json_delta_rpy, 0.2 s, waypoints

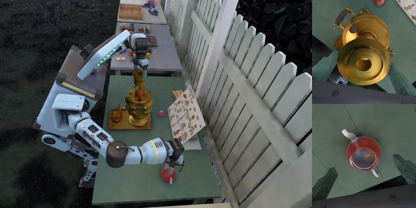R 608 -424 106, 0 0 -100, 97 -25 0, 110. L 429 69 439, 0 0 -100, 50 -87 -1, 95. Base. Camera 371 -1015 1155, 13 73 -67, 99 -9 9

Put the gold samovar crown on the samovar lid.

{"right": {"position": {"x": 0.7, "y": 0.8, "z": 1.1}, "rotation": {"roll": -0.2, "pitch": -0.2, "yaw": 0.0}}, "left": {"position": {"x": 4.4, "y": -5.9, "z": -9.8}, "rotation": {"roll": -0.3, "pitch": -0.2, "yaw": 0.0}, "grip": 0.77}, "base": {"forward": 0.1, "left": 0.1, "turn_left": 0.0}}
